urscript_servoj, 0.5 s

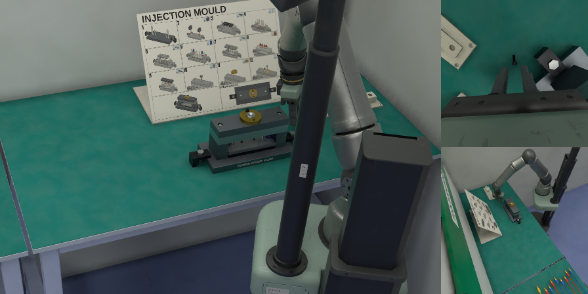R joints -40 36 -24 106 8 45 116, 501 145 39, -3 -16 -99, -98 21 0, 24. Torso joints 469. Base. Camera -1151 245 1173, 79 5 -61, 11 -99 7
servoj([-0.6978, 0.6356, -0.4227, 1.8577, 0.1446, 0.7855, 2.0197])
rq_move(199)
set_torso([0.469])
set_base([0.000, 0.000, 0.0000])

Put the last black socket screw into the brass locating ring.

servoj([-0.6950, 0.6821, -0.4150, 1.8587, 0.1572, 0.7458, 2.0280])
